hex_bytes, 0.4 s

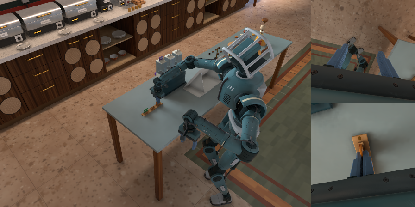R -12 1323 1537, -1 100 1, 70 1 -71, 3. L 155 1041 850, 1 100 0, -73 1 68, 67. Base. Camera 1362, -2 66 75, 100 2 0

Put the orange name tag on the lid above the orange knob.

8067EF5BF800800800FFF800800800800800800638800800800
